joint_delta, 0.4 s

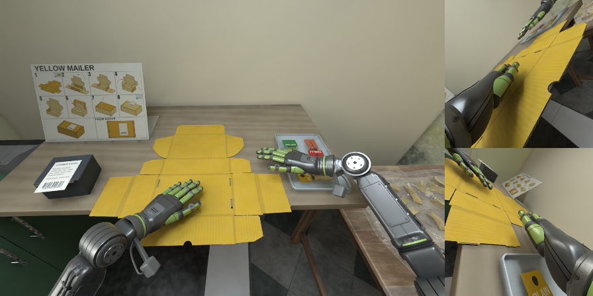R joints 23 42 -14 92 94 -61 -52, 517 -221 858, 22 40 -89, 48 75 46, 29, tips 56 104 75, 27 143 97, 5 153 102, -17 145 97, -39 120 89. L joints -3 27 -16 132 34 -57 -7, 401 98 831, 32 -25 -92, -71 57 -40, 29, tips 55 -104 74, 27 -143 97, 5 -153 102, -18 -145 98, -39 -121 88. Torso joints 377. Base. Head -3 41. Camera 105 -7 1354, 75 -4 -66, -5 -100 0

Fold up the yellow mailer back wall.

R670404474209559395302499t500500500i500500500m500500500r500500500l499503496 L498486488500483505501499t500500500i500500500m500500499r500500499l500498497 B500500500 E501499
